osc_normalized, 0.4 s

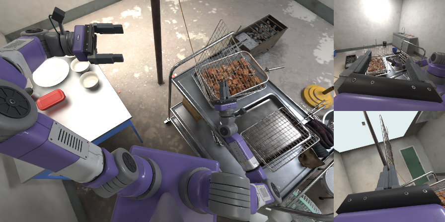R 498 -173 269, 80 30 51, 46 -86 -22, 4. L 383 224 554, 27 -96 -7, -96 -26 -12, 94. Camera 28 11 927, 39 7 -92, 18 -98 0

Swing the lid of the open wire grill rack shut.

[0.180, -0.332, -0.166, 0.499, 0.391, 0.053, 0.88, 0.000, 0.000, 0.000, 0.000, 0.000, 0.000, -1.00]
